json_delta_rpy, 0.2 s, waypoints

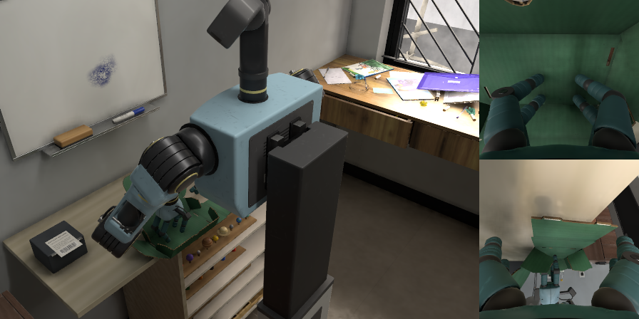R 358 -169 878, -13 67 -73, -98 -19 1, 112, tips 19 -86 120, 19 85 119, -19 86 119, -19 -85 119. L 360 30 868, 5 0 -100, 1 100 0, 44, tips 18 31 131, 19 -30 130, -19 -30 131, -19 31 131. Base. Camera -526 713 1865, 55 -63 -55, -76 -65 0

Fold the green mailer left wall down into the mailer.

{"right": {"position": {"x": 3.2, "y": 25.2, "z": -6.6}, "rotation": {"roll": -0.1, "pitch": -0.1, "yaw": -0.3}, "thumb": {"thumb_x": -0.1, "thumb_y": -0.2, "thumb_z": -0.1}, "index": {"index_x": 0.0, "index_y": 0.6, "index_z": -0.5}, "middle": {"middle_x": 0.0, "middle_y": -0.4, "middle_z": -0.1}, "ring": {"ring_x": 0.0, "ring_y": -0.3, "ring_z": -0.2}}, "left": {"position": {"x": 0.1, "y": 1.6, "z": -6.6}, "rotation": {"roll": -0.1, "pitch": -0.4, "yaw": 0.1}, "grip": 0.41, "thumb": {"thumb_x": -0.1, "thumb_y": -0.6, "thumb_z": 0.4}, "index": {"index_x": 0.0, "index_y": -2.0, "index_z": 1.0}}}
